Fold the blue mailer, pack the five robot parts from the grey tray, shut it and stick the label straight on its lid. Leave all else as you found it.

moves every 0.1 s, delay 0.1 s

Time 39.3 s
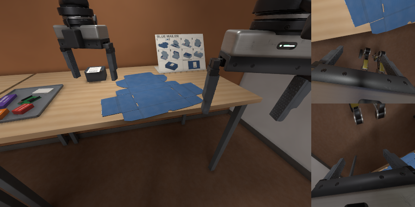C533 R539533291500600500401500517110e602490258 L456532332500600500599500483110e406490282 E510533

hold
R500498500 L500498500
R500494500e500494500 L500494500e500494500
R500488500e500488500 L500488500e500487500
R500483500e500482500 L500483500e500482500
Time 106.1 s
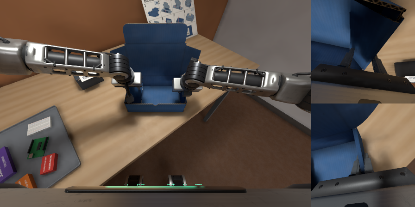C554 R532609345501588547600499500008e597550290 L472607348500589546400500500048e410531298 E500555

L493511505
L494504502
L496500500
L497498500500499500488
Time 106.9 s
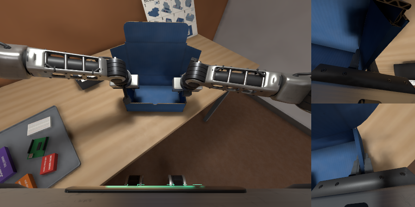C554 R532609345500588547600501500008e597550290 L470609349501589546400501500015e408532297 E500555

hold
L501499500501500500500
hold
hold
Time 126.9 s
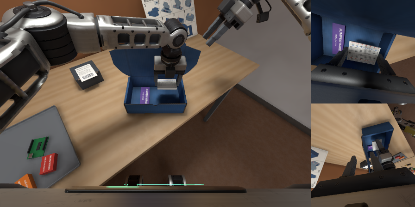C554 R548556361450587500500500400040e596532296 L513600342499600508600501501082e450530307 E500555

L498540502e503522497
L498529501e501516497
L498520501e502510498
L499512501
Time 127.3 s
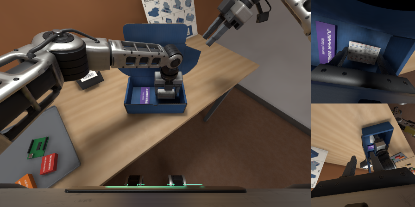C554 R548556361450587500500500400040e596532296 L513614342500600509600500501082e452537306 E500555

L500507500500500500513
hold
L500501500
hold
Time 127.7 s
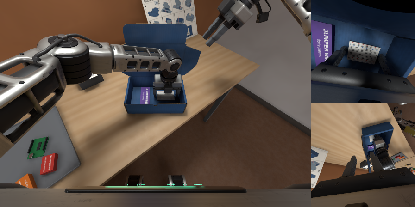C554 R548556361450587500500500400040e596532296 L513615342500600509600500501095e452538306 E500555

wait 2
L500485500
L500469500
L499451500
L496442497e489466504
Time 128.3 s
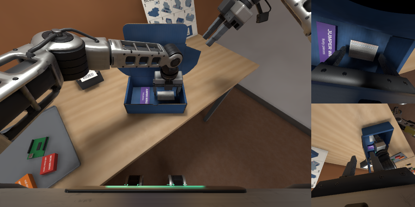C554 R548556361450587500500500400040e596532296 L513607342500600509600500501095e450532307 E500555

L483445491
L466456484500500500497
L450473479499499500500
L441486477499498500497
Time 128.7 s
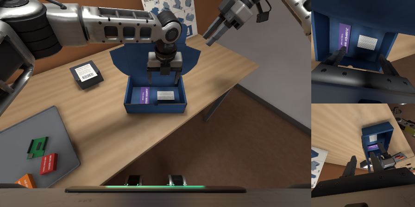C554 R548556361450587500500500400040e596532296 L503585337500600510600500501092e433520306 E500555

L437495475499497500500e437493482
L437498475499496501496e439492476
L437501474499496501500e443496471
L437502474499496500497e443501464
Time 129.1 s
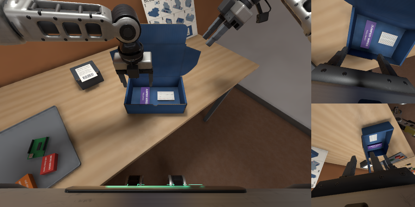C554 R548556361450587500500500400040e596532296 L477582327500600509600500506086e407518296 E500555

L436503473499496500500e444504457
L437503472499496501497e449504452
L438503471499497501500e453504445
L439503470499497501500
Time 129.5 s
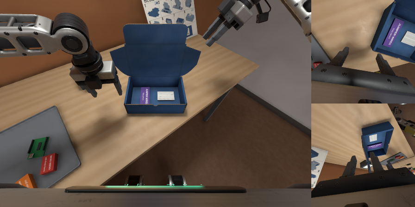C554 R548556361450587500500500400040e596532296 L451583315499600509599500511080e384519276 E500555

L439504468500496500500
L440504467500496500500
L441504464499496501500
L443505464499497501500
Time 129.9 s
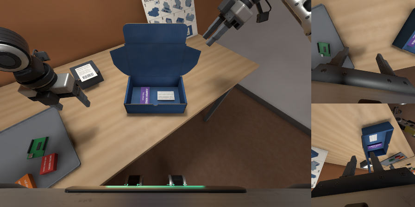C554 R548556361450587500500500400040e596532296 L425584302499600510599499516080e371524244 E500555

L444507462499497501500
L444510462499496501500
L447518463499496500500e514511433
L453527467500497500500e517509446
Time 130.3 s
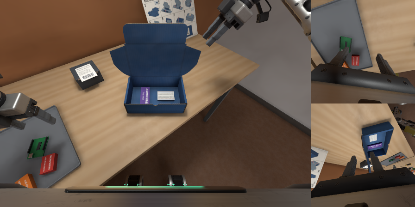C554 R548556361450587500500500400040e596532296 L401587286498600509598500521080e374530212 E500555

L468532478500498501500e511503467
L483530488e504498488
L494518496e500498498
L498506499
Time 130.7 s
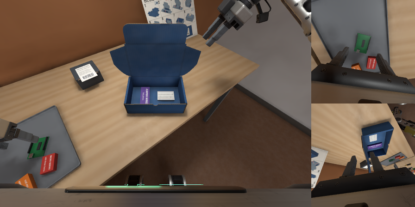C554 R548556361450587500500500400040e596532296 L389600277498600509597500524080e377530203 E500555

hold
hold
L500515503
L499530504
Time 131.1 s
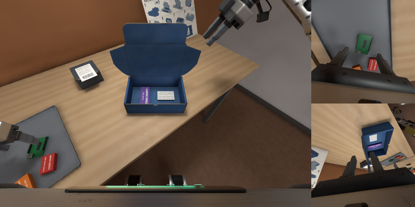C554 R548556361450587500500500400040e596532296 L389601278498600509597500524080e376530205 E500555

L499532504
L499524503500499500500e496502511
L499516502
L500511502
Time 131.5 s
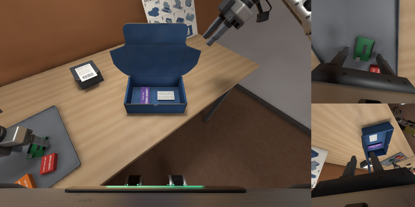C554 R548556361450587500500500400040e596532296 L389613279498600508597500524080e374530211 E500555

L500506501
hold
hold
L500500499500500500460
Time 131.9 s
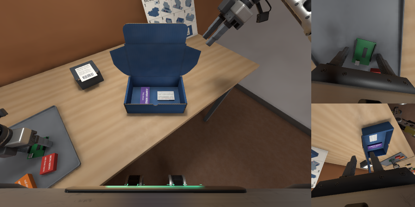C554 R548556361450587500500500400040e596532296 L389615279498600508597500524080e374530212 E500555

L500500500500500500460
L500500500500500500460
L500500500500500500490
L500500500500500500490
L500499500500500500490
hold
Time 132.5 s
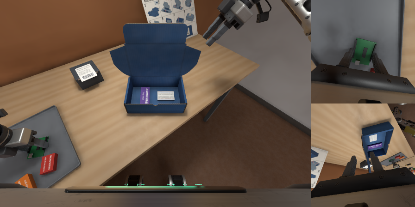C554 R548556361450587500500500400040e596532296 L389615279498600508597500524053e374530212 E500555

L500500500
hold
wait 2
L501488500
L503474502
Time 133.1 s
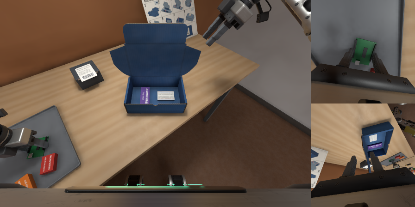C554 R548556361450587500500500400040e596532296 L389615279498600508597500524053e374530211 E500555

L510458507
L519449513500501500500e499503501
L530452520500503500500e494502520
L540461527500504500500e490498542
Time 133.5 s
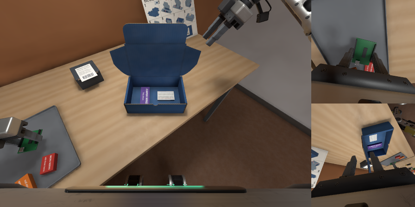C554 R548556361450587500500500400040e596532296 L394597283498600509597500524053e374530212 E500555

L547474532499505500500
L551483534500505500500
L553490535500505499500
L554493535500505499500
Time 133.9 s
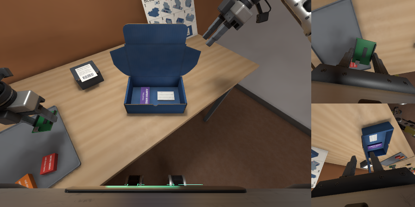C554 R548556361450587500500500400040e596532296 L415586297498600509599501517053e371525240 E500555

L555495535500505499500
L555495534501505499500
L555496533501505500500e531487564
L555496533501505500500e537487559
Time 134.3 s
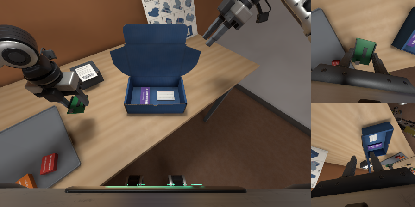C554 R548556361450587500500500400040e596532296 L438584311499600508600500509053e381519271 E500555

L556497533500506499500e543490554
L556498532500506499500
L556499532
L556501531501502500500
